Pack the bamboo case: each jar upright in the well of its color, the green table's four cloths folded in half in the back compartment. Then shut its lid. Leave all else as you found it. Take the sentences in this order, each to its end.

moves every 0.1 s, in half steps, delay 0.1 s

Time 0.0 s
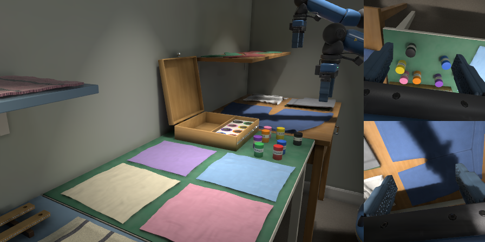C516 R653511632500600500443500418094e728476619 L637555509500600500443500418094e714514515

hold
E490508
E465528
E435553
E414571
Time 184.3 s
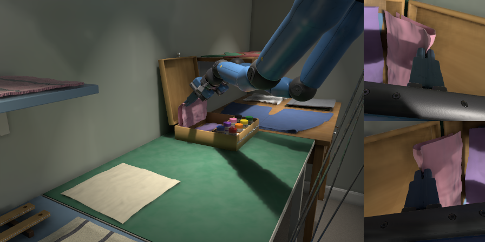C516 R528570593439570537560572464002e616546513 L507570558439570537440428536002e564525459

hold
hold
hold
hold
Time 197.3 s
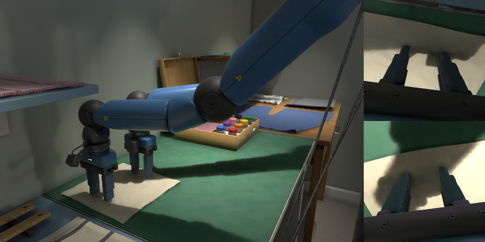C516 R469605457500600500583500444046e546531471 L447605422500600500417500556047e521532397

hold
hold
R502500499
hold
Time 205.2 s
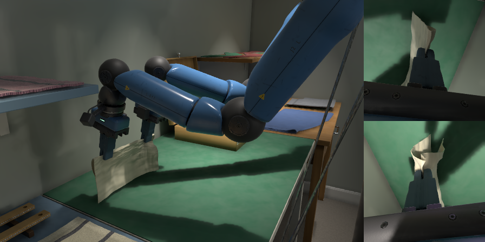C516 R474577462479597514581526447002e561542471 L451577427479597514419474553002e536543393

R528478527507494510500 L535478521507494510500
R529478529508494512500 L537480523508494512500
R531480529510492512500 L539480522506492513500
R531480529510492512500 L539478522506490513500
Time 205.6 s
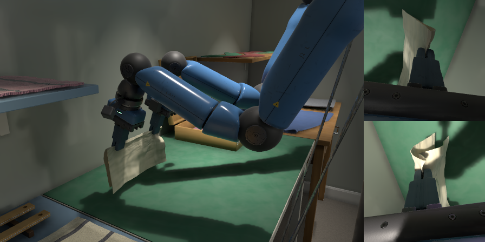C516 R480572467469593518580536452002e571547473 L459572432469593519420464547002e545547392

R529478531508492512500 L540478526508490512500
R528478534506490513500 L540480526508490514500
R528480534508490512500 L540480526506490515500
R525484530508490512500 L537482523505490511500
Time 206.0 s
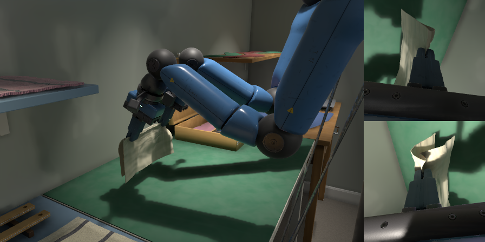C516 R486567474458589521579546460002e581551476 L468567438458589521421453539002e555551391

R520486526505492511500 L530486519505492509500
R513490517504494507500 L520490513502494508500
R509494510 L512494507501496504500
L505498503
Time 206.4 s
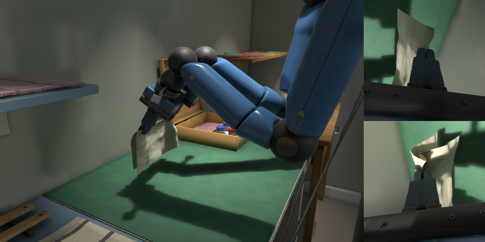C516 R491564479450584521578554467002e589553478 L475564442450584521422446533002e561553390

R501500502500500500500
R500500500
L500500500501500502500
hold
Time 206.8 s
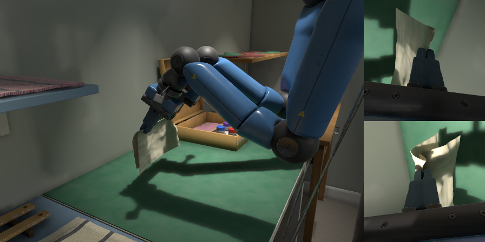C516 R491564480450584521577554468002e590553479 L475564442450584521422446532002e562553390

hold
hold
hold
hold
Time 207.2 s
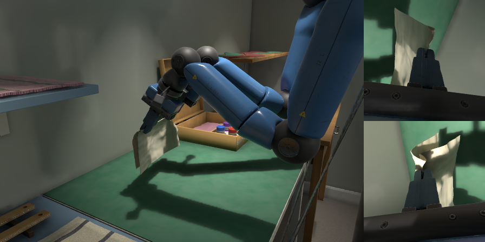C516 R491564480450584521577554468002e590553479 L475564442449584521423445532002e562553389

hold
hold
hold
hold
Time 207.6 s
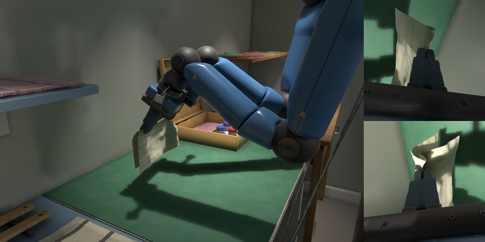C516 R491564480450584521577554468002e590553479 L475564442450584521423445532002e562553389

hold
hold
B500500496
B498498483
B496496465
